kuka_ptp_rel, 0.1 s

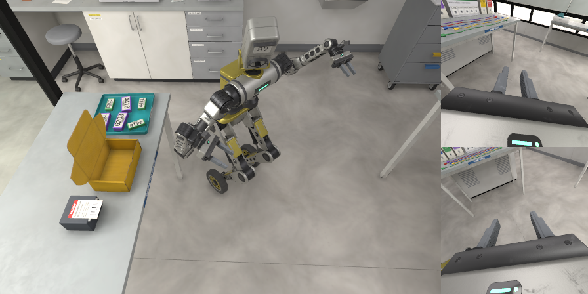R joints -11 46 74 127 -79 96 -18, 306 -418 140, 81 39 -44, 45 -89 4, 65. L joints -27 45 75 125 101 -72 -27, 336 448 141, 91 -29 -28, -33 -94 -10, 26. Torso joints 268. Base. Camera 791 -865 1049, -48 40 -78, 67 75 -2

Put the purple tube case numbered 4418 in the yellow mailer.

R: PTP_REL {A1 -0.05, A2 -0.34, A3 0.18, A4 0.13, A5 -0.03, A6 -0.10, A7 0.67}
L: PTP_REL {A1 -0.64, A2 0.77, A3 1.36, A4 0.31, A5 1.84, A6 -2.66, A7 1.84}
